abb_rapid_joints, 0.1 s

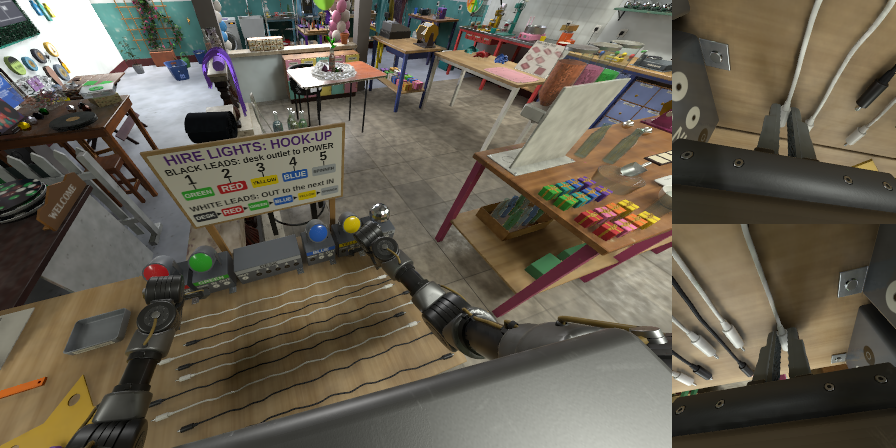R joints 23 11 -25 76 -4 -98 107, 542 -278 17, 4 -34 -94, 99 10 0, 10. L joints 10 20 -9 88 10 -99 92, 466 435 18, -3 34 -94, -99 -10 0, 10. Torso joints 935. Base. Camera 127 -16 768, 65 -14 -75, -21 -98 0
T_ROB_R: MoveAbsJ [23.1,10.6,-25.3,76.2,-3.7,-98.3,107.1], vmax, fine, tool0;
T_ROB_R: g_MoveTo 10.2;
T_ROB_L: MoveAbsJ [10.2,20.0,-9.5,87.6,9.8,-99.1,91.7], vmax, fine, tool0;
T_ROB_L: g_MoveTo 10.3;
Set_torso [934.5];
Set_base [0.0,0.0,0.0];

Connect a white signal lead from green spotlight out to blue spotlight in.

T_ROB_R: MoveAbsJ [23.0,10.6,-24.9,79.3,-4.0,-101.0,106.1], vmax, fine, tool0;
T_ROB_R: g_MoveTo 0.0;
T_ROB_L: MoveAbsJ [10.0,20.5,-9.3,90.7,9.6,-101.7,90.9], vmax, fine, tool0;
T_ROB_L: g_MoveTo 0.0;
Set_base [0.1,0.0,0.0];
